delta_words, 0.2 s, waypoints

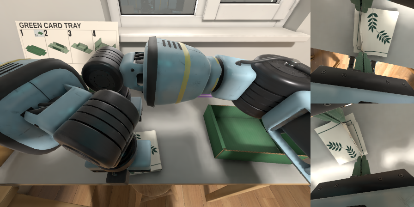R -91 326 202, 0 100 -1, -100 0 0, 2. L -65 331 91, -1 100 6, 100 1 1, 2. Base. Head 0 46. Camera 1153, 0 72 70, 100 0 0

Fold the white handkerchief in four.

R left 3 down 5 tipaway 0 close 2 L left 3 down 4 near 1 close 2 B500500500
